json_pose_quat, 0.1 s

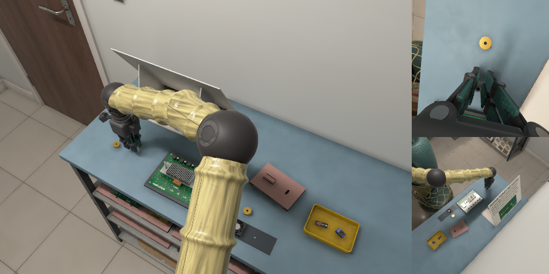R 756 122 50, 0 0 -100, 96 -30 0, 13. Base. Camera 129 -306 997, 59 15 -79, 22 -98 -3
{"arm": {"position": [0.756, 0.122, 0.050], "rotation": [0.002, 0.805, 0.593, -0.001], "gripper": 0.013}, "base": [0.000, 0.000, 0.000]}

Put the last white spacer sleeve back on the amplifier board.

{"arm": {"position": [0.740, 0.086, 0.075], "rotation": [0.002, 0.805, 0.594, -0.003], "gripper": 0.010}}
